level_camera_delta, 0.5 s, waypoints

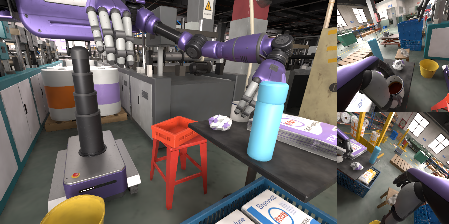R -178 10 651, 0 100 0, 45 0 -89, 168, tips 26 -18 216, 37 182 218, 7 183 219, -22 184 213, -49 181 180. L 338 215 731, -36 92 14, 36 0 93, 73, tips 26 -31 218, 41 -130 219, 11 -130 219, -17 -71 108, -37 -70 98. Camera 993, 1 31 95, 100 -2 0

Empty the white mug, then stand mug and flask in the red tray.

R500500500 L500482499500500500485t502479497i499511498m500511498r499498491l500498493
